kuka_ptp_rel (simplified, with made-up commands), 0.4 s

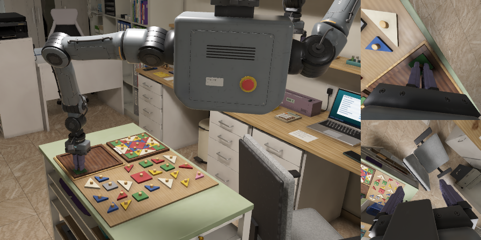R joints 140 29 -129 98 -75 41 149, 496 -219 531, 0 0 -100, 0 -100 0, 94. L joints 37 89 -98 89 -28 0 88, 194 616 41, 0 0 -100, 4 100 0, 11. Torso joints 707. Base. Camera -1138 -34 866, 91 15 -39, 17 -99 2

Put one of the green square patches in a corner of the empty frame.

R: PTP_REL {A1 0.00, A2 -0.04, A3 0.00, A4 -0.07, A5 0.00, A6 0.02, A7 -0.03}
L: PTP_REL {A1 -0.07, A2 -0.02, A3 -0.03, A4 -0.11, A5 0.20, A6 0.20, A7 0.01}
L: GRIP(26.3)
